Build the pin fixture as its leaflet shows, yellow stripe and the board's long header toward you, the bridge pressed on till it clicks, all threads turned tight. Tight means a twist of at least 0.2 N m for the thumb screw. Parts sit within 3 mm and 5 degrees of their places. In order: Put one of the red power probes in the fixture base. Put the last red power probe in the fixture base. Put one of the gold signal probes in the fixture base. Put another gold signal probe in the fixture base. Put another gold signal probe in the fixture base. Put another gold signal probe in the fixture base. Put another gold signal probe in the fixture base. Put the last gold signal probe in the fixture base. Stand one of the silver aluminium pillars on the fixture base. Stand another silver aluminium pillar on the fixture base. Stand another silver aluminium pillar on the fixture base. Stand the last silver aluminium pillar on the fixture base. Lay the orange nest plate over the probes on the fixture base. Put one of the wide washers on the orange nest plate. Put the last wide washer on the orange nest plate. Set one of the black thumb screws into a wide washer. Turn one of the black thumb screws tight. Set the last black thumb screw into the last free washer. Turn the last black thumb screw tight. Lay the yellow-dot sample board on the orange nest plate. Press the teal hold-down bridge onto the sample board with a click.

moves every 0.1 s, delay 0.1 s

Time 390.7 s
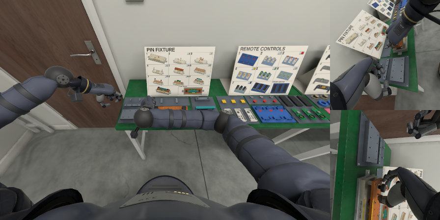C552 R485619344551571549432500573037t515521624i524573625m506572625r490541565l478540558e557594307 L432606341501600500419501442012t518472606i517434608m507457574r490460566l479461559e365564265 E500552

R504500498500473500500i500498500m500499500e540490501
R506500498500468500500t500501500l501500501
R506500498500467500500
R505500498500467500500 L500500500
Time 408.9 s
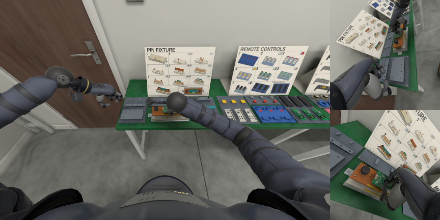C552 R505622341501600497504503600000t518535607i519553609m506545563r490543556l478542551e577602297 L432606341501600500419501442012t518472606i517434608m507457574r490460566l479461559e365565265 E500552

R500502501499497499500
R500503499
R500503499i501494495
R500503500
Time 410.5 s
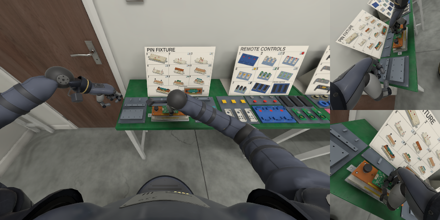C552 R505623341503600495499505600000t518535607i519553608m506545563r490543556l478542551e577602297 L432606341501600500419501442012t518472606i517434608m507457574r490460566l479461559e365564265 E500552

hold
hold
hold
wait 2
R501501501493500501500
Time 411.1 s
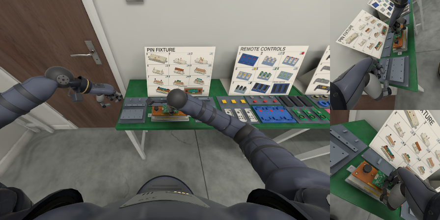C552 R505622341503600495499505600000t518535607i519553608m506545563r490543556l478542551e577602297 L432606341501600500419501442012t518472606i517434608m507457574r490460566l479461559e365564265 E500552

R501502502487500502500
R501502501490500502500
R500503500t499507496i501494497
R500503500
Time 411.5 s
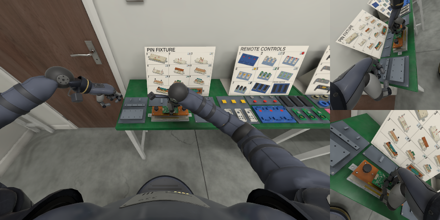C552 R506624341501598482499518598000t517535607i519553608m506545563r490543556l478542551e576602298 L432606341501600500419501442012t518472606i517434608m507457574r490460566l479461559e365564265 E500552

R500503500
R500503500
R500504500
R500505500499500500500
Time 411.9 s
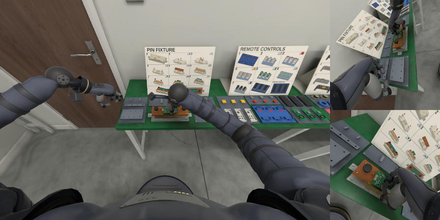C552 R505624342500599483499517599000t517535607i519553608m506545563r490543556l478542551e576602298 L432606342500600500419501442012t518472606i517434608m507457574r490460566l479461559e365564265 E500552

hold
R500505499
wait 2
R501503499
R501501499
R500499500
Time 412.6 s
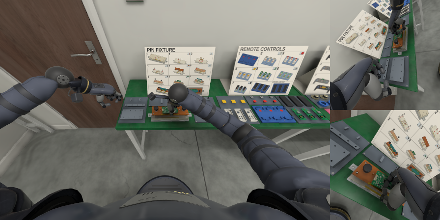C552 R506624341500598483499517598000t517535607i519553608m506545563r490543556l478542551e576602297 L432606341501600500419501442012t518472606i517434608m507457574r490460566l479461559e365564265 E500552

R500498500
R500497500
R500497499
hold
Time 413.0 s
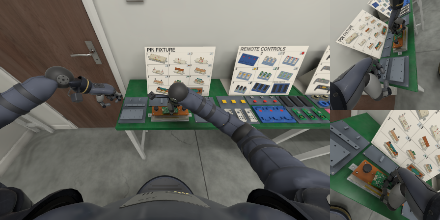C552 R506623341500598482499518598000t517535607i519553608m506545563r490543556l478542551e575602298 L432606341501600500419501442012t518472606i517434608m507457574r490460566l479461559e365564265 E500552

R500499500
hold
hold
hold
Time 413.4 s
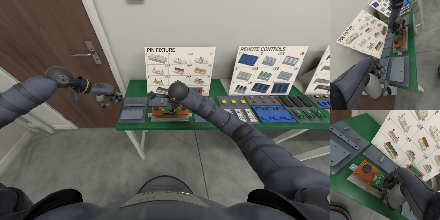C552 R506623341500598482499518598000t517535606i519553608m506545563r490543556l478542551e575601298 L432606341501600500419501442012t518472606i517434608m507457574r490460566l479461559e365564265 E500552

hold
hold
hold
R500500500503503501500t501508496
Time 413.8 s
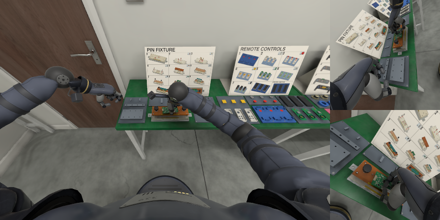C552 R506623341500598482499518598000t517535606i519553608m506545563r490543556l478542551e575601298 L432606341501600500419501442012t518472606i517434608m507457574r490460566l479461559e365564265 E500552

R500499499507506501500
R500499499508507501500
R500500499507507502500
R500502499504504501500
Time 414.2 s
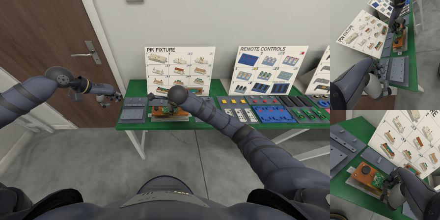C552 R505622341498600491506509599000t517536606i519554608m506545563r490543556l478542551e576603296 L432606341501600500419501442012t518472606i517434608m507457574r490460566l479461559e365564265 E500552

R500503499502501500500
R500503500
R500503500
R500503500
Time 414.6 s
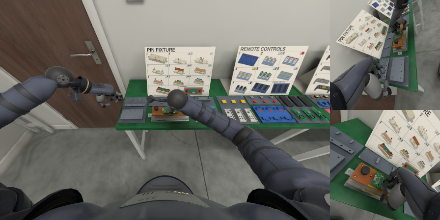C552 R505623341497600494509506599000t517536606i519554608m506545563r490543556l478542551e576604295 L432606341501600500419501442012t518472606i517434608m507457574r490460566l479461559e365564265 E500552

R501503500
R501503500
hold
R500501500
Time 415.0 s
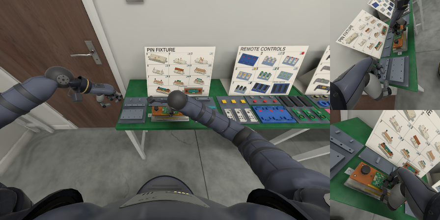C552 R505625341497600494509506599000t517536607i519553608m506545563r490543556l478542551e576604295 L432606341501600500419501442012t518472606i517434608m507457574r490460566l479461559e365564265 E500552

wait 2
Rt501504498i501497498
Rt500500501i500499500
Rt500498500i500502500
Rt500497500i500503500
Rt500495500i499505500
Rt500494501i499508500m500499503r500499502l500499502
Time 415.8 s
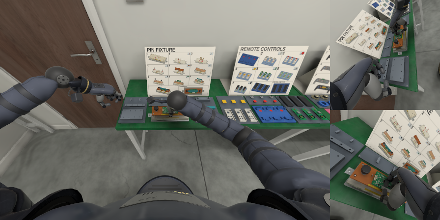C552 R505625341497600494509506599003t517533607i519556608m506545563r490543556l478542551e576605295 L432606341501600500419501442012t518472606i517434608m507457574r490460566l479461559e365564265 E500552

Rt501498500m500499507r500497504
Rm500498507r500498506l501498505
Rm500500506r500500504l501497504
Rm500500505r500500503l501499505
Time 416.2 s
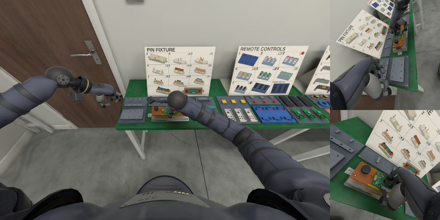C552 R505625341497600494509506599007t518531607i518563608m506543570r490541562l478540555e576605295 L432606341501600500419501442012t518472606i517434608m507457574r490460566l479461559e365564265 E500552

R500497500r500500502l500499504
R500493500r500500502l500500502
R500487500m500501501r500500502l500500501
R500481500r500500502
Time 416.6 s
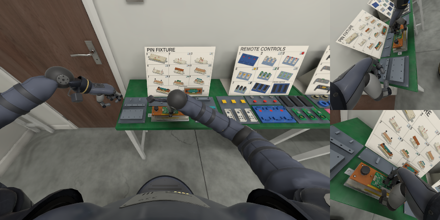C552 R505621341497600494509506599008t518531607i518563608m506543574r490541564l478539559e576604296 L432606341500600500419501442012t518472606i517434608m507457574r490460566l479461559e365564265 E500552

R500480499l501500501e498490509
R500484499
R500491500
hold
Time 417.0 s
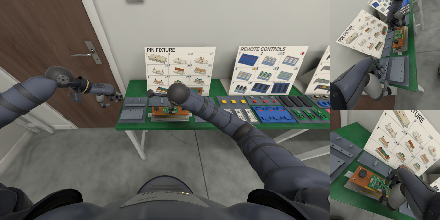C552 R505615341497600494509506599008t518531607i518563608m506544574r490541566l479539560e575600299 L432606341501600500419501442012t518472606i517434608m507457574r490460566l479461559e365564265 E500552

R500499500
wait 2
Rt500499501i500501502m500500501
Rt500493509i499510511m499501512
Rt501481517i498524517m498513534
Rt499467516i501535513m499543547
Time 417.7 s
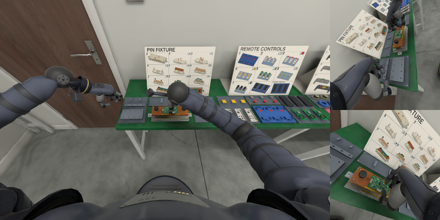C552 R505615341497600494509506599016t518526612i517570616m506543582r490541566l479539560e575600299 L432606341501600500419501442012t518472606i517434608m507457574r490460566l479461559e365564265 E500552

Rt498467507i506527504m500557536
Rt498478500m501543515
Rt498489498i505506499m502525502
hold
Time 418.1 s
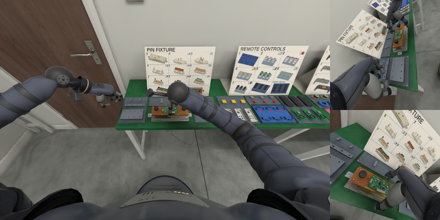C552 R505615341497600494509506599093t516491624i522599626m505599626r490541566l479539560e575600299 L432606341501600500419501442012t518472606i517434608m507457574r490460566l479461559e365564265 E500552

hold
hold
R502496501
R506492502
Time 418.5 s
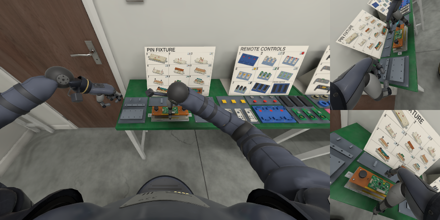C552 R505615341497600494509506599096t515488623i524605624m506606626r490541566l479539560e575600299 L432606341501600500419501442012t518472606i517434608m507457574r490460566l479461559e365564265 E500552

R515492504
R525495506
R537497510501499500500
R545499512t500503501i500493501m500496499
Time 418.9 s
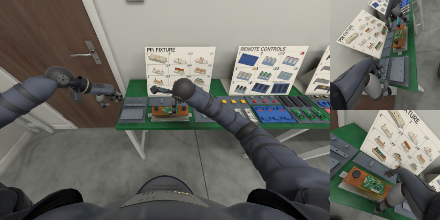C552 R513612344497600494508506599096t515488623i524606624m506606626r490541566l479539560e583599297 L432606341501600500419501442012t518472606i517434608m507457574r490460566l479461559e365564265 E500552

R550500513501498499500t500511501i500484501m500489499
R551500514501498499500i500485501m500489500
R552500514501498500500t500512500i500488500m500488500e540488478
R552500514501498500500t500511500i500488500m500488500e538487477
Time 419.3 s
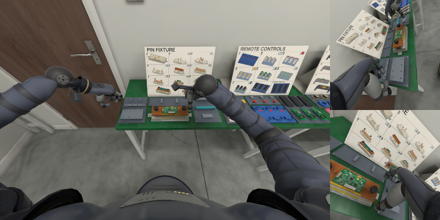C552 R535612350498600496506505600079t515499624i524590625m506595625r490541566l479539560e600595288 L432606341501600500419501442012t518472606i517434608m507457574r490460566l479461559e365564265 E500552

R549499513502498499500t500513500i500488500m500488500e532488478
R544501512t500513500i500488500m500488500e526490479
R534507509501498499500t500511500i500489500m500488500
R524514506501498499500t500510500i500495500m500488500
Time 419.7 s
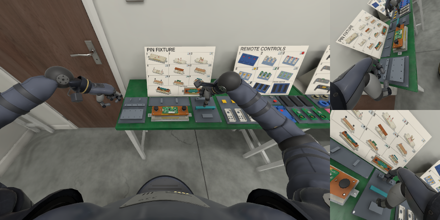C552 R555612355499600498503503600049t515514624i524575625m506580625r490541566l479539560e612591279 L432606341501600500419501442012t518472606i517434608m507457574r490460566l479461559e365564265 E500552

R513521503502499500500t500509500i500496500m500495500
R505522502502499500500t500503500m500496500
R500518500501498499500t500503500m500498500
R499511500t500502499i500498499m500497499
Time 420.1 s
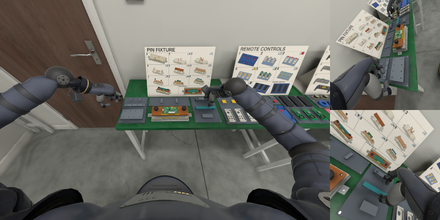C552 R560622356500600499500501600033t515522625i524569625m506570625r490541566l479539560e614593275 L432606341500600500419501442012t518472606i517434608m507457574r490460566l479461559e365564265 E500552

R499506499t500502500i500499500m500499500
R500504499t500504500i500498500m500498500l500500499
R500502500t501507499i500497500m500497500r500500498l500500498
Rt500499500i500501500m500501500r500499501l500501500
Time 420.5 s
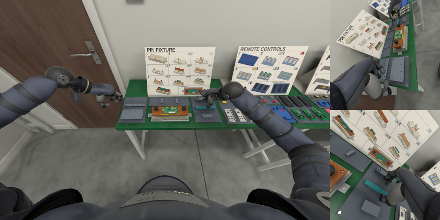C552 R560624356500600499500501600028t515526624i524568625m506569625r490541566l479539559e614593274 L432606341500600500419501442012t518472606i517434608m507457574r490460566l479461559e365564265 E500552

Rt500497500m500501500l500500501
Rm500502500
hold
hold
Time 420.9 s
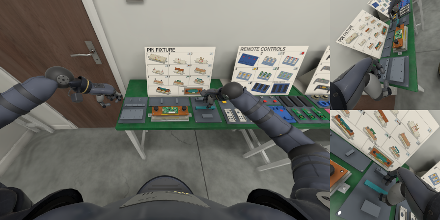C552 R560624356500600499500501600030t515524624i524569625m506569625r490540566l479539560e614593274 L432606341500600500419501442012t518472606i517434608m507457574r490460566l479461559e365564265 E500552

R500503500
R500506500
R500510500
R500511501
R500510500
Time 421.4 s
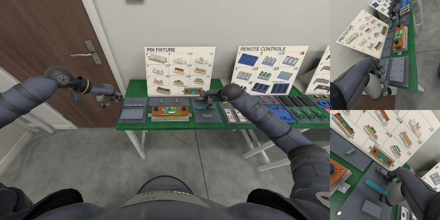C552 R560627357500600499500501600031t515524624i524569625m506569625r490540566l479539560e613595273 L432606341501600500419501442012t518472606i517434608m507457574r490460566l479461559e365564265 E500552

R500508500
R500505500501500500500
hold
hold
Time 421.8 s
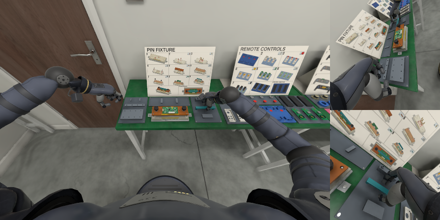C552 R560630357500600500499500600031t515524624i524569625m506569625r490540566l479539560e613596272 L432606341500600500419501442012t518472606i517434608m507457574r490460566l479461559e365564265 E500552

Rt500504500i500496500m500496500
Rt500505500
Ri500495500m500496500
Rt500504500i500495500m500495500
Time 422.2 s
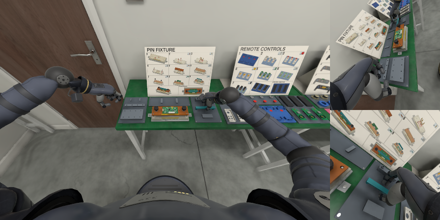C552 R560630357500600500499500600023t515528624i524566625m506566625r490540566l479539560e613596272 L432606341500600500419501442012t518472606i517434608m507457574r490460566l479461559e365564265 E500552

Rt500503500i500495500
Rt500503500i500495500m500495500
Rt500503500i500495500m500495500
Rt500504500i500497500m500495500
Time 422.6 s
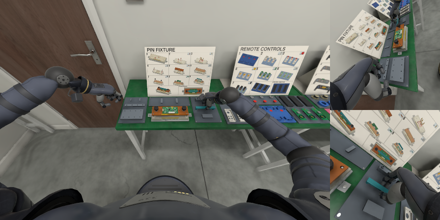C552 R560630357500600500499500600015t515531624i524560626m506561625r490540566l479539560e613596272 L432606341500600500419501442012t518472606i517434608m507457574r490460566l479461559e365564265 E500552

Rt500501500i500499500m500499500
Rt500509497i499496498m500497498r500501498l500500499
Rt501517494i498492497m499494496r500500497l501500497
Rt502521492i498490496m499491495r500500497
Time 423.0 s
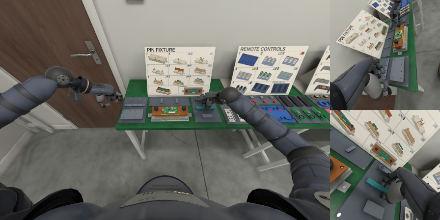C552 R560630357500600500499500600011t515533624i523559625m506559625r490540564l479539558e613596272 L432606341500600500419501442012t518472606i517434608m507457574r490460566l479461559e365564265 E500552

Ri498490496r500500497l501501497
Ri498489496m500490496r500500497l501501497
Rr500500497
Rr500500497l500500498
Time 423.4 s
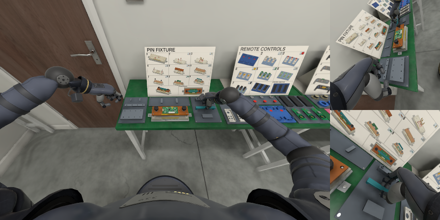C552 R560630357500600500499500600011t515533624i523559625m506559625r490540561l479540555e613596272 L432606341500600500419501442012t518472606i517434608m507457574r490460566l479461559e365564265 E500552

hold
R500499500r500501497l500500498
R500495500
R500489500
R500481500i499489496r500501499l500501499
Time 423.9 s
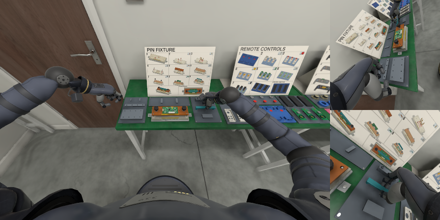C552 R560628357500600500500500600011t515533624i523559625m507559625r490541558l479540553e613595273 L432606341500600500419501442012t518472606i517434608m507457574r490460566l479461559e365564265 E500552

R500474500
R499467499
R496464499r499501499l500501499
R488470498
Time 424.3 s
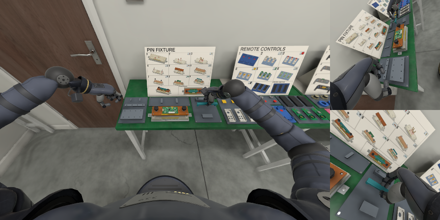C552 R559616356500600501500499600011t515533624i524558625m507559625r490541557l478541552e613591277 L432606341500600500419501442012t518472606i517434608m507457574r490460566l479461559e365564265 E500552

R477479496
R465489493e483501520
R456496491
R452499491
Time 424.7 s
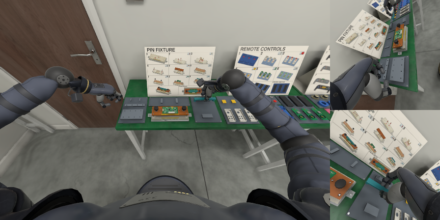C552 R545609354500600500500500600011t515533624i524558625m507559625r490542556l478542551e606592285 L432606341500600500419501442012t518472606i517434608m507457574r490460566l479461559e365564265 E500552

R450500490
R449500490
R449500490
R451500490
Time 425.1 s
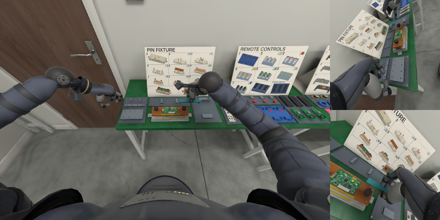C552 R526609350500600500500500600011t515533624i524558625m507559625r490542556l478542551e590596295 L432607341500600500419501442012t518472606i517434608m507457574r490460566l479461559e365564265 E500552

R455500491
R463501493
R472503494e478500509
R483509496
